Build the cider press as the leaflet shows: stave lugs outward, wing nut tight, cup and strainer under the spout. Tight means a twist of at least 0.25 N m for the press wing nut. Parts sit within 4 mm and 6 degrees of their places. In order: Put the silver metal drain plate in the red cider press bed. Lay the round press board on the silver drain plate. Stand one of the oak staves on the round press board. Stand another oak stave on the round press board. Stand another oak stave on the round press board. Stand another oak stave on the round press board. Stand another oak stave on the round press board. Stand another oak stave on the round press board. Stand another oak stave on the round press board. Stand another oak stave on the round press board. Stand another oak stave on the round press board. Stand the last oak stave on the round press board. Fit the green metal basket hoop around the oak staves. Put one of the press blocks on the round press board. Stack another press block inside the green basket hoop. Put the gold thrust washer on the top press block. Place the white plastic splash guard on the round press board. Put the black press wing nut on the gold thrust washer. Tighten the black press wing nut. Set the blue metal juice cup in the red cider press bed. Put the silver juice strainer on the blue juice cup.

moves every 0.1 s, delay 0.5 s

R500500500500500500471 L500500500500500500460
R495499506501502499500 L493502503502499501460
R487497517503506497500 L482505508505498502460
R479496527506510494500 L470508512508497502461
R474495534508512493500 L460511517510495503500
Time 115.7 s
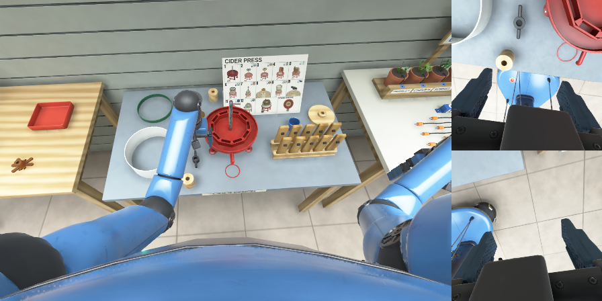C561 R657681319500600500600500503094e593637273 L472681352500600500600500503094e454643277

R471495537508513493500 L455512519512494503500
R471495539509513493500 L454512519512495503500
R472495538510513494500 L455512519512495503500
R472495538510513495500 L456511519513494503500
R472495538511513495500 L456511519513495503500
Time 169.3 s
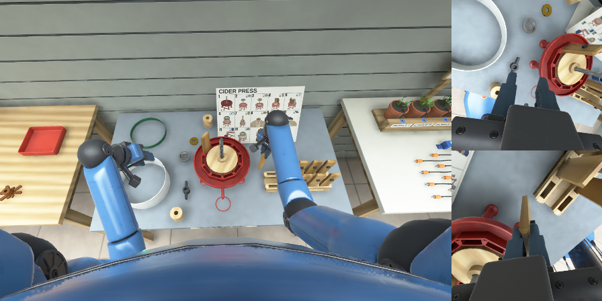C561 R541706357500600500579500439011e549645278 L431672332520590538589467531030e445652241

R493487506500482500500
R493488507500482500500
R492489507500481500500
R491490506500481500500
R490490505500482500500
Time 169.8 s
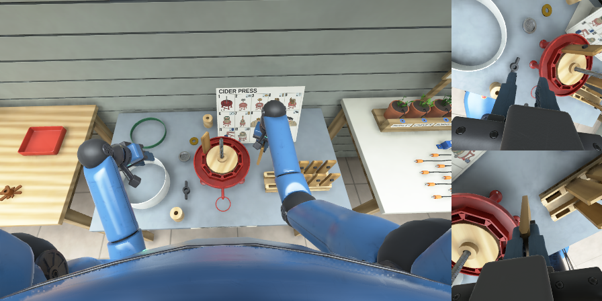C561 R537698360500600500596500471011e548643282 L431672331520590538589467531030e445652241

R490491505500482500500
R489492505500481500500
R488492505500481500500
R488493505500482500500
R487494505500482500500
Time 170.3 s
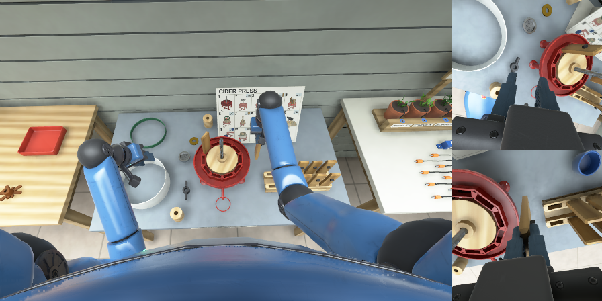C561 R533692364500600500600500506011e546641286 L431672331520590538589467531030e445652241

R486494505500481500500
R486494504500481500500
R486495504500482501500
R485495505500482501500
R484496505500481500500
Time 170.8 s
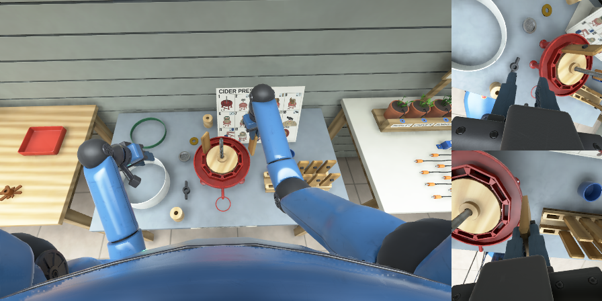C561 R527688367500600500592500540011e543639289 L431672331520590538589467531030e445652241

R484497505500481500500
R484497504500481500500
R483497504501481500500
R483497504501482500500
R482498504500482500500
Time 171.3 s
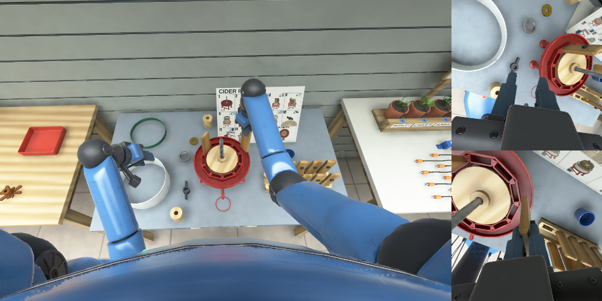C561 R519686369500600500574500567011e540636292 L431672331520590538589467531030e445652241

R482499504500481500500
R482498504500481500500
R482498504500482500500
R483498505500482500500
R483499504500481500500
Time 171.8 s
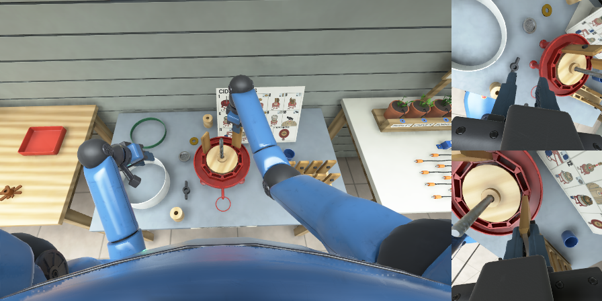C561 R509685372500600500542500591011e534632297 L431672331520590538589467531030e445652241

R482498504500481501500
R482498504500482501500
R482498504501482500500
R483499504501482500500
R486506503500485500500
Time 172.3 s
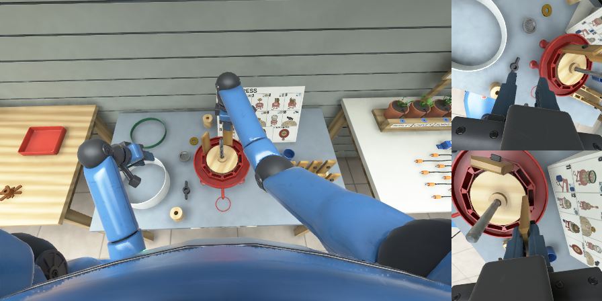C561 R499684374501600500507500600011e529628301 L431672331520590538589467531030e445652241

R490511502500490500500
R495509500500495500500
hold
hold
R501499500500500500500
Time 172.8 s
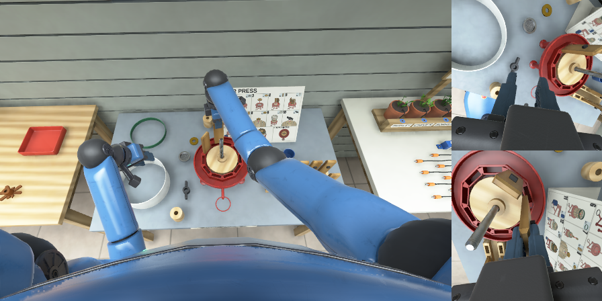C561 R490684376500600500473500596011e524622305 L431672331520590538589467531030e445652241

hold
R500501500
R500509500
R500516500
R500519500500499500500
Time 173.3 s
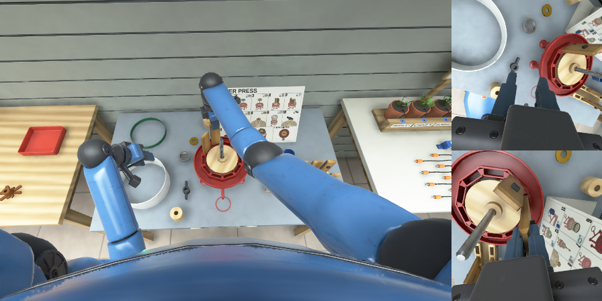C561 R488687377500600500467500594011e523621305 L431672331520590538589467531030e445652241

R500519500
R500511500
hold
hold
hold
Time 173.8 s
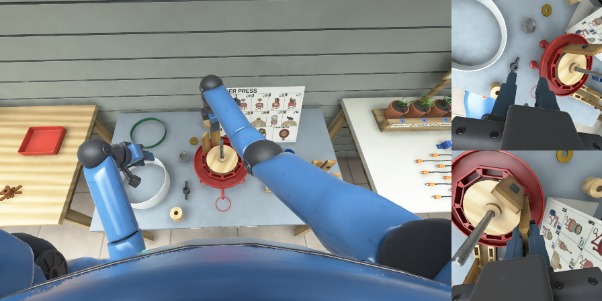C561 R488692377500600500466500594011e522619306 L431672331520590538589467531030e445652241

R500500500500500500519
R500500500
hold
hold
hold
hold
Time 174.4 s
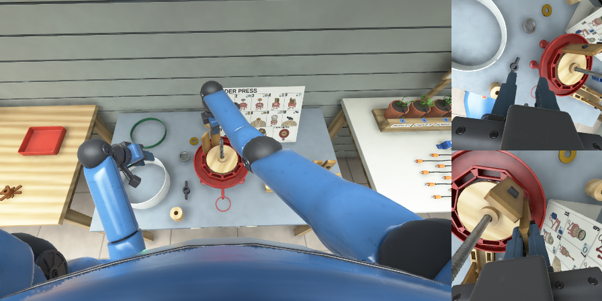C561 R488696377500600500466500594011e522618307 L431672331520590538589467531030e445652241

hold
hold
R500486500
R503473498500501500504
R516473491500506500500
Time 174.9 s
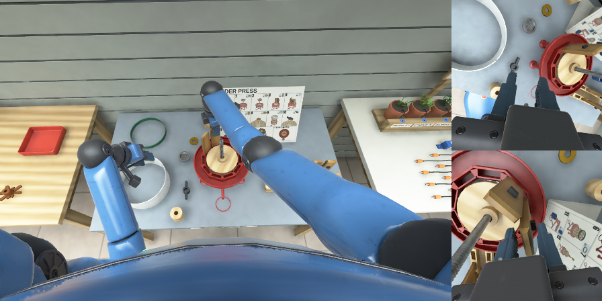C561 R488696377500600500466500594030e522618307 L431672331520590538589467531030e445652241

R531481483500511500500
R541494477500510500500
R545506476500508500500
R546513476499506500500
R546515476499505500500
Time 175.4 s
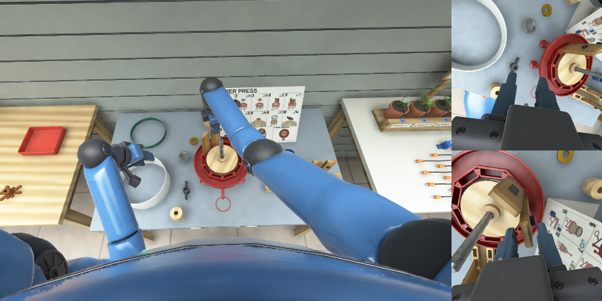C561 R489689376500600500467500594030e525624303 L431672331520590538589467531030e445652240

R545516477499504499500
R545516477500504499500
R544516477500503500500
R545516477500503500500
R545516478500503499500
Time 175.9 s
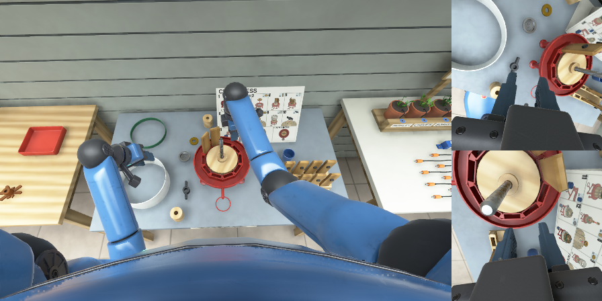C561 R509689366500600500482500598034e536637291 L431672332520590538589467531030e445652241

R545517478500503499500
R544517477499503500500
R544516477499503500500
R544516478500503499500
R543516479
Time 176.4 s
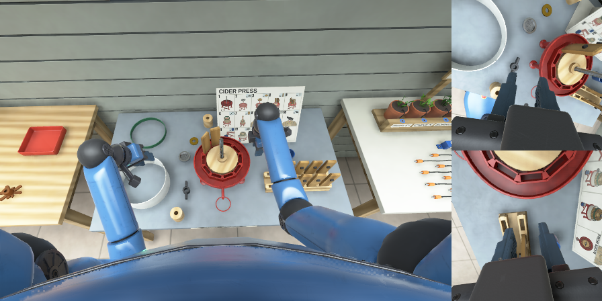C561 R536698352500600500489500599034e549647272 L431672332520590538589467531030e445652241

R537514481500502500500
R528511485500502500500
R516506492
hold
R500500500
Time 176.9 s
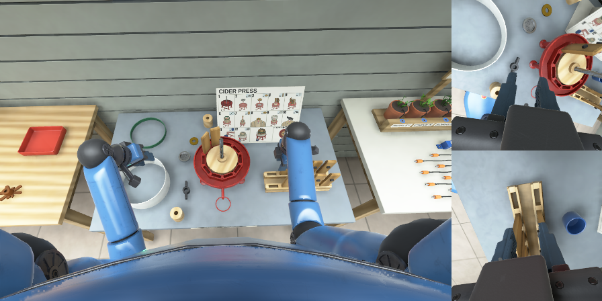C561 R561707340500600500494500600034e555650259 L431672331520590538589467531030e445652241

hold
hold
hold
R500509500
R499519500
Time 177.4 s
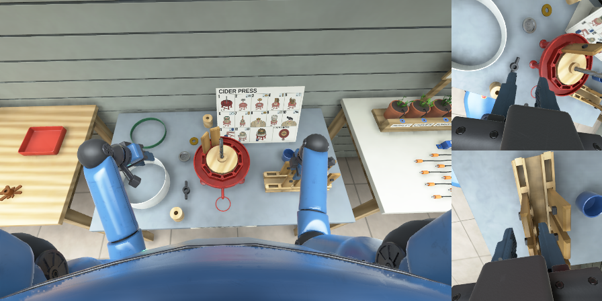C561 R571711335499600500496500600034e555651256 L431672331520590538589467531030e445652241

R499523500
R499520500
R500512500
hold
hold
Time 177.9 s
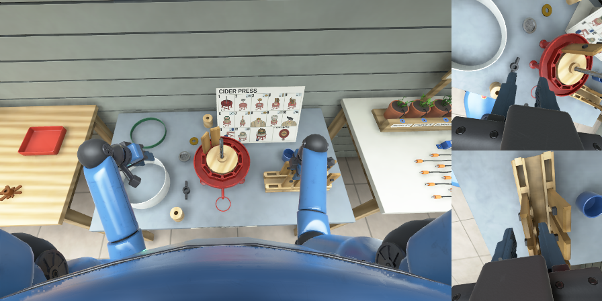C561 R571714335500600500496500600034e555651257 L431672332520590538589467531030e445652241

R500499500500500499466
hold
hold
hold
hold
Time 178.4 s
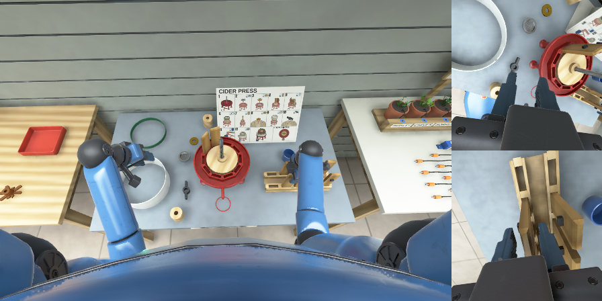C561 R571721334500600500496500600034e555651257 L431672331520590538589467531030e445652241

hold
hold
hold
hold
hold
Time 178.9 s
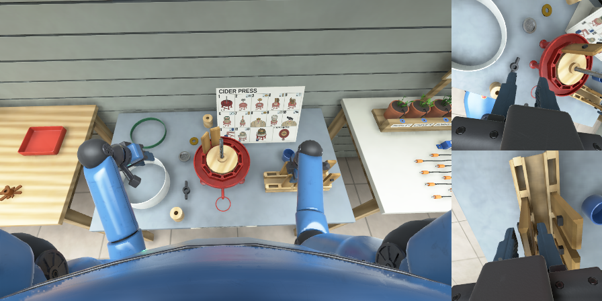C561 R571721335501600500496500600016e555651257 L431672331520590538589467531030e445652241

R500486500
R499471500500501500500
R497465501500505500500
R495467503500509500500
R492478505500514501500
R491489506500517501500
R490494507500519500500
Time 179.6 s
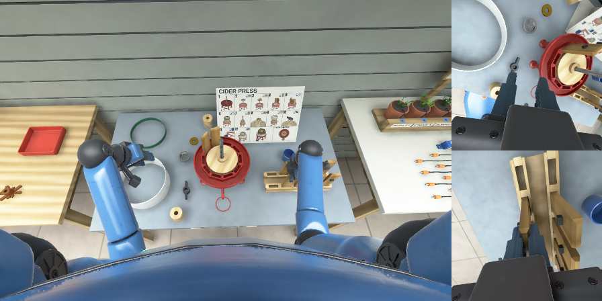C561 R571717335501600500496500600011e555651256 L431672331520590538589467531030e445652241

R490495507500519500500
R490495506500519500500
R490495506500518500500
R490495507500518500500
R490495507500519501500
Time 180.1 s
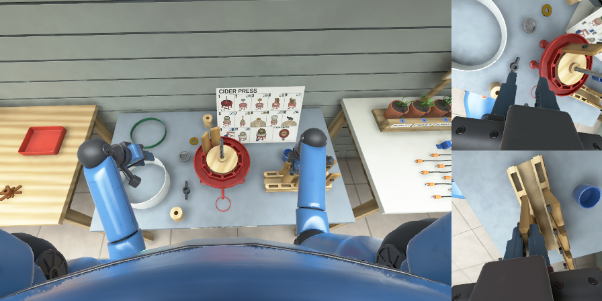C561 R567705337500600500520500598011e555650258 L431672331520590538589467531030e445652241

R489494507500519501500
R490494506500518500500
R490495506500518500500
R490495507500519500500
R490494507500519500500
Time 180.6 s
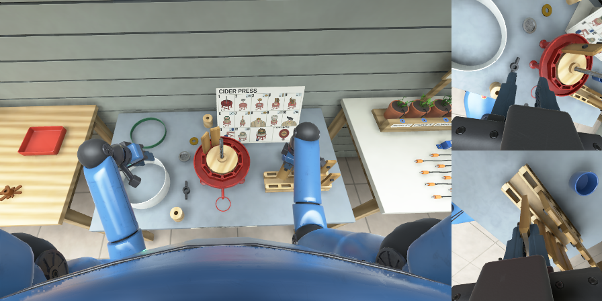C561 R561702341500600500553500585011e554650262 L431672332520590538589467531030e445652241

R489494506500518500500
R490495506500518500500
R490495507500519500500
R490495507500519501500
R490494506500518501500
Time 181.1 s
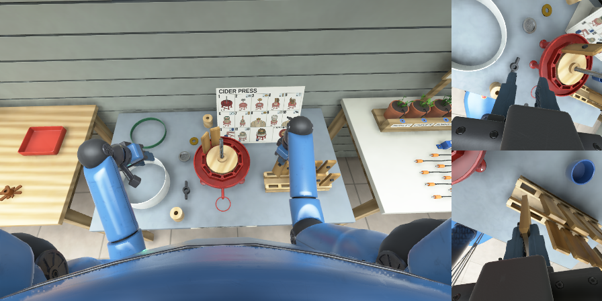C561 R556699344500600500580500560011e553649265 L431672331520590538589467531030e445652241

R490494506500518500500
R489495507500519500500
R490495507500519500500
R490494506500518500500
R490494506500518500500
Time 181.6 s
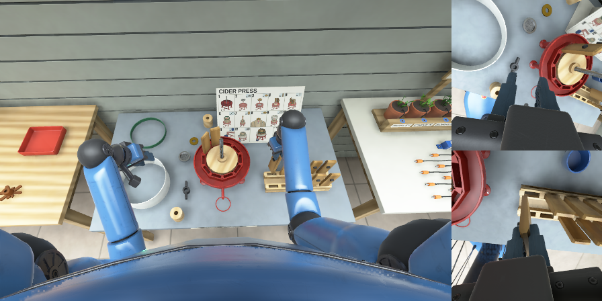C561 R550697348500600500596500528011e552648269 L431672331520590538589467531030e445652241

R490495506500519500500
R490495507500519500500
R489494507500518500500
R490494506500518500500
R490494507500519500500
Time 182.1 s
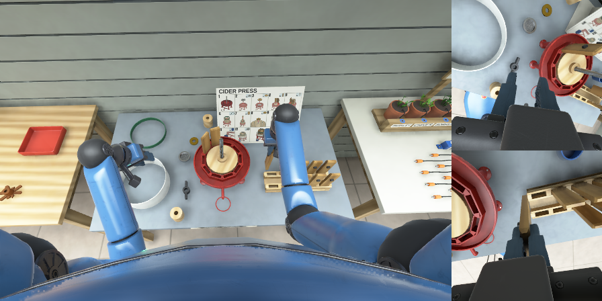C561 R544694352500600500600500493011e550647273 L431672331520590538589467531030e445652241

R489495507500519500500
R489495507500518500500
R488495507501518500500
R487495508501519501500
R487495508500519501500
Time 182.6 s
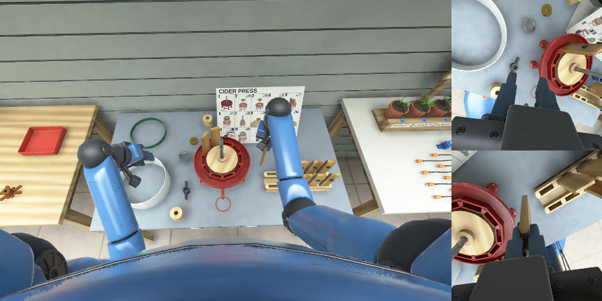C561 R539691355500600499591500459011e548645278 L431672331520590538589467531030e445652241

R487495508500518500500
R486495508500518500500
R485495509500519500500
R484495509500519500500
R484496509500518500500
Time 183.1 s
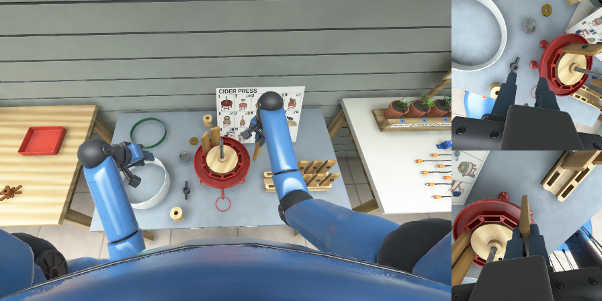C561 R532689360499600500570500429011e546643283 L431672331520590538589467531030e445652241

R483496510500518500500
R482496510501519500500
R481496510501519500500
R480496511500519500500
R479496512500518501500
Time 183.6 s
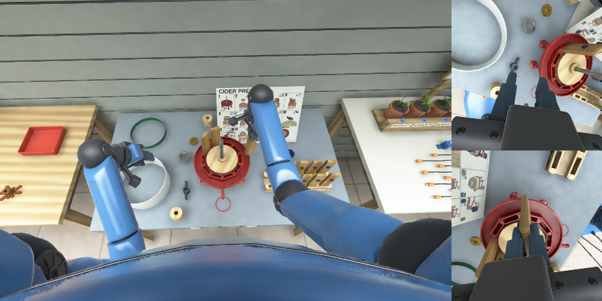C561 R525687364500600500544500410011e543640287 L431672331520590538589467531030e445652241

R478497512500518501500
R476497513500519500500
R476498513500518500500
R480504511501515500500
R485510507501510500500
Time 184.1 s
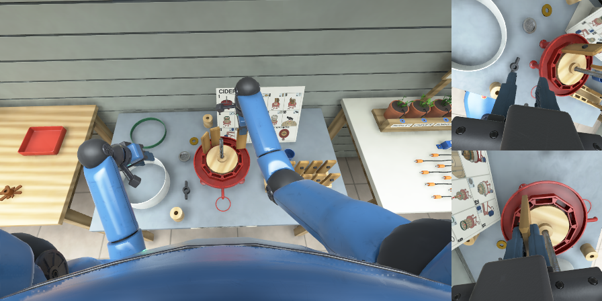C561 R513685370500600500506500400011e536634295 L431672331520590538589467531030e445652241

R493508504500505500500
hold
hold
R500499499
hold
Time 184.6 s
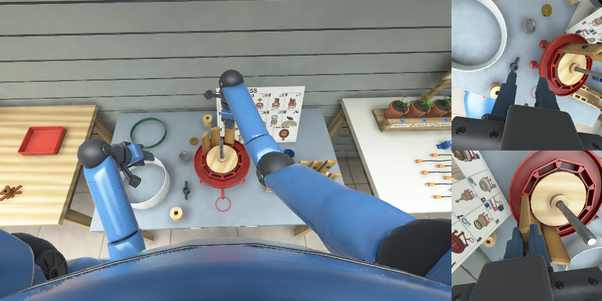C561 R502686377500600500475500403011e530626302 L431672331520590538589467531030e445652241

hold
R500501499
R500503499500501500500
R500509499
R500515500
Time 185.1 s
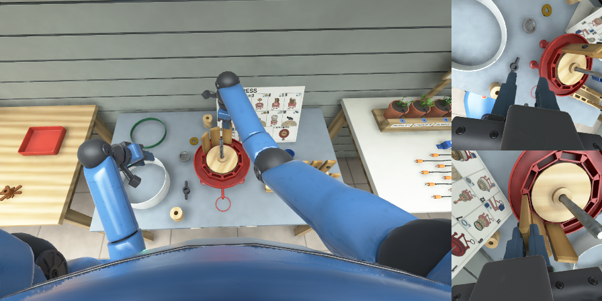C561 R500687377500600500473500404011e530626303 L431672331520590538589467531030e445652241

R500518500
R500517500
R500510500
R500503500
hold
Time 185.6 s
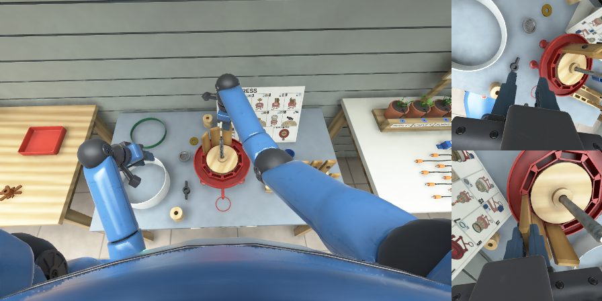C561 R500691377500600500472500404011e530626303 L431672331520590538589467531030e445652241

hold
R500499499500500500519
hold
hold
hold
hold
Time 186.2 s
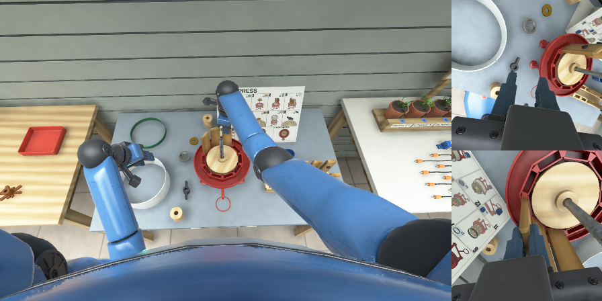C561 R500696377500600500472500404011e529625304 L431672331520590538589467531030e445652241

R500500500
hold
hold
hold
hold
hold
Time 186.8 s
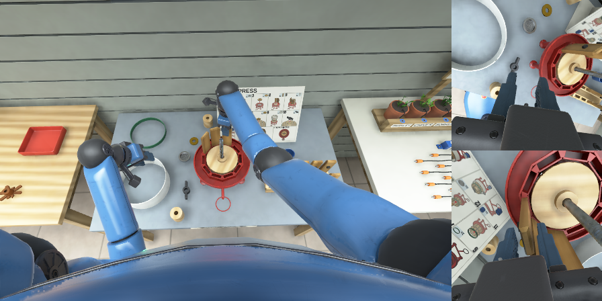C561 R500696377500600500472500404030e529625304 L431672331520590538589467531030e445652241

R500485500
R503472499501499500504
R519478494503494501500
R537492489505489501500
R548504485505488500500
R551512483504489500500
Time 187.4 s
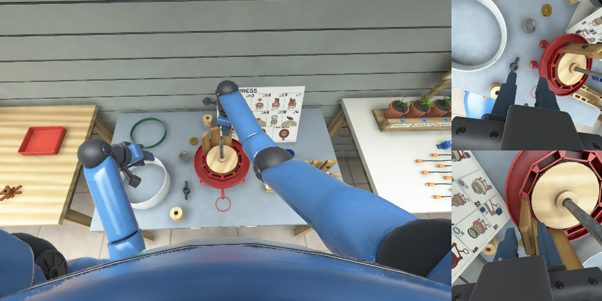C561 R500694377500600500472500404030e529625303 L431672331520590538589467531030e445652241

R551517481502491500500
R549519481500493499500
R548519481499495499500
R547519480498496499500
R547520479497497499500
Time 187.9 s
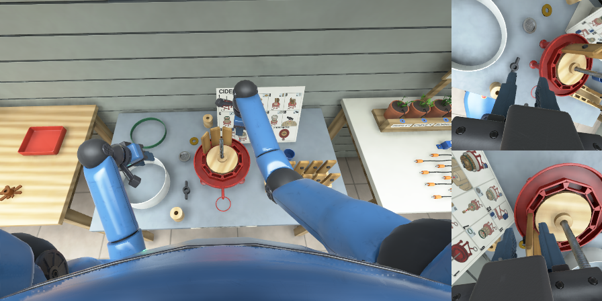C561 R519690372498600508488507401034e541638290 L431672332520590538589467531030e445652241

R548520479497497499500
R548520480498497498500
R546520480498498498500
R540518481497498499500
R533514485497498499500
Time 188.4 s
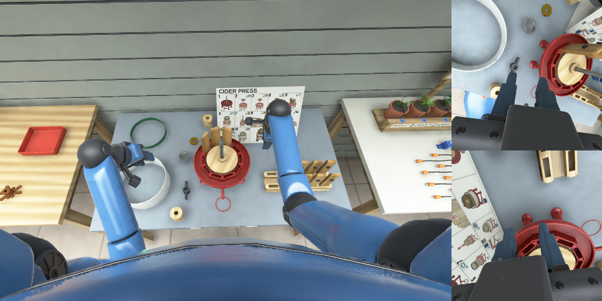C561 R546701361498600505498505400034e551645278 L431672331520590538589467531030e445652241

R519508491
hold
hold
hold
hold
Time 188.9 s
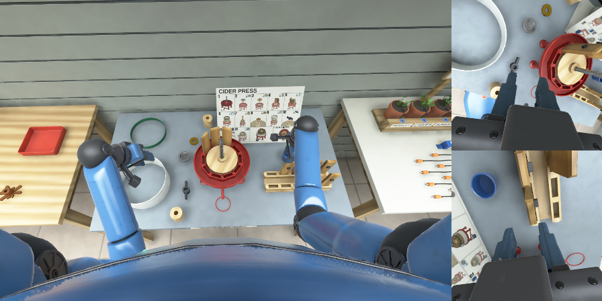C561 R569711351499600501503501400034e557647272 L431672332520590538589467531030e445652241

R500509500
R500519500
R500523500
R499521500
R499512499
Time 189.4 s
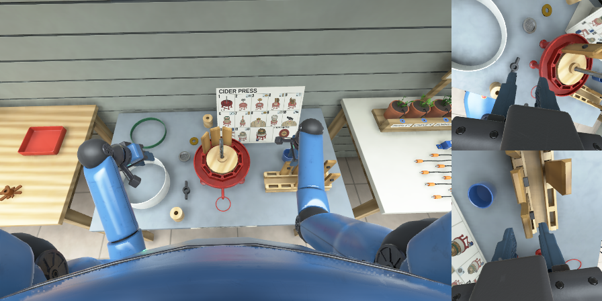C561 R570711350500600500503500400034e557647271 L431672331520590538589467531030e445652241

R500503500
R500500500
R500500499500500500466
hold
hold
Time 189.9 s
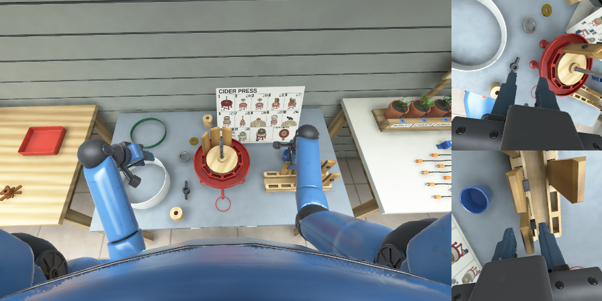C561 R570721350500600500503500400034e557647272 L431672331520590538589467531030e445652241

hold
hold
hold
hold
hold
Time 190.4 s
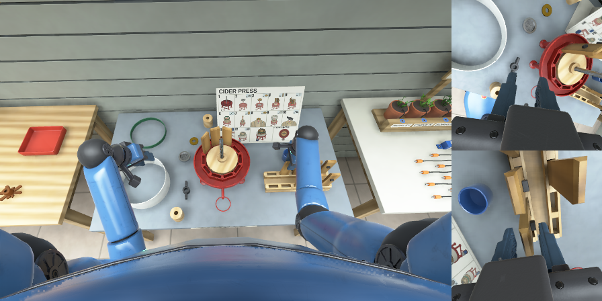C561 R570721350500600500503500400021e557647272 L431672331520590538589467531030e445652241

R500485500
R500470501500499500500
R497465501500495500500
R494467501500490500500
R492478503500486500500
R490489504500483500500
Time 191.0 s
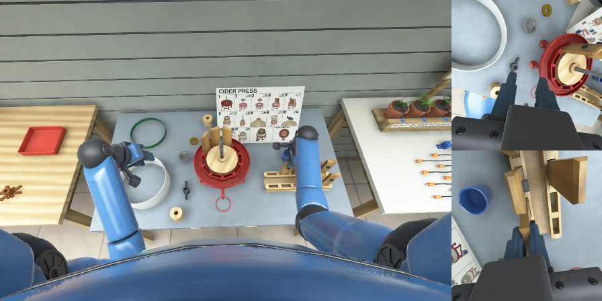C561 R570719350500600500503500400011e557647272 L431672331520590538589467531030e445652241

R489494505500481500500
R489495505500481500500
R489495504499481500500
R489494503500481500500
R489494503500481500500
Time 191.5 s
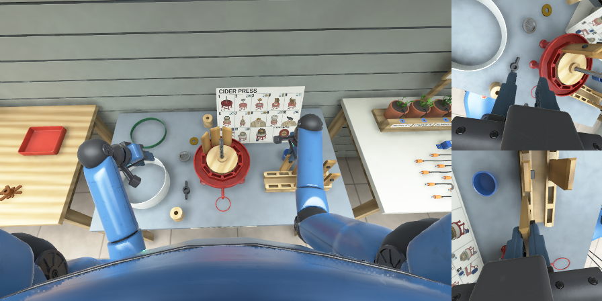C561 R567705351500600501524500403011e556647272 L431672332520590538589467531030e445652241

R489495503500482500500
R489495504500482501500
R489494505500481501500
R490494505500481500500
R490495504500481500500
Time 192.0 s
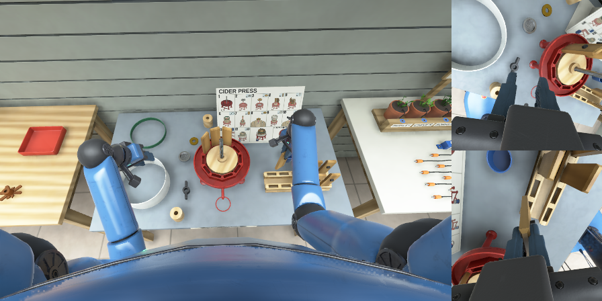C561 R561702353500600500557500418011e555647273 L431672331520590538589467531030e445652241

R489495503500481500500
R488494503500482500500
R487493504500481500500
R486493505500481500500
R486494505500481500500
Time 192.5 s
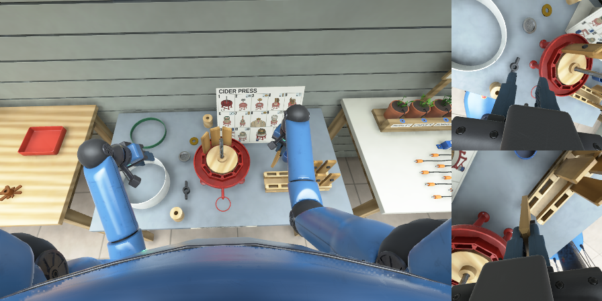C561 R555700355500600500580500440011e554646275 L431672331520590538589467531030e445652241

R485494505500481500500
R484493506500482500500
R482492506500482500500
R481492506500481500500
R480492507500481500500
